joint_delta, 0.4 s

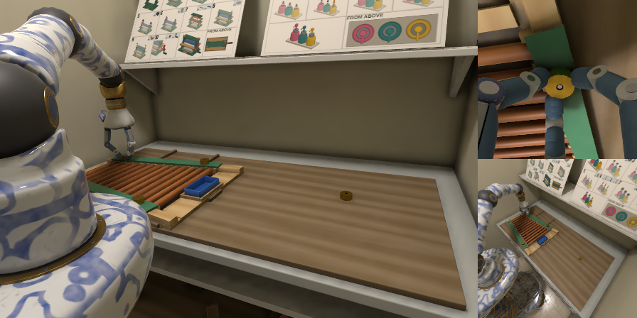R joints -44 67 -18 49 18 68 69, 562 376 856, -1 -1 -100, 77 -64 0, 20, tips 0 -16 147, 17 12 146, -16 6 146. Torso joints 539. Base. Camera -132 -392 1147, 84 43 -32, 44 -90 -5

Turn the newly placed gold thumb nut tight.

R486505463500535498645485t501511495i497494498m505498498 B500500500
